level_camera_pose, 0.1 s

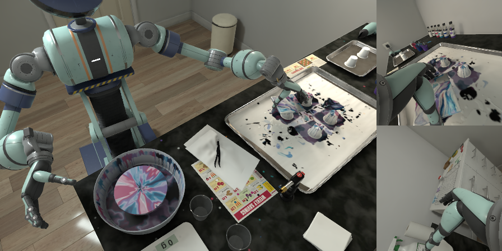R -338 617 273, 86 2 -51, -51 20 -84, 96, tips 15 -12 123, 21 106 124, 4 106 125, -13 107 122. L 426 769 764, 9 97 -21, -96 3 -27, 96, tips -5 12 119, 21 -122 114, 4 -108 125, -13 -109 121. Camera 846, 0 76 65, 100 0 0
R415654318586502449449520416096t500500500i500500500m500500500r500500500 L607692441509597479404503473096t500500500i500500500m500500500r500500500

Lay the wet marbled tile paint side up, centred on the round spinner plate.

L607689441t500495501i500499500m500503501r500504501
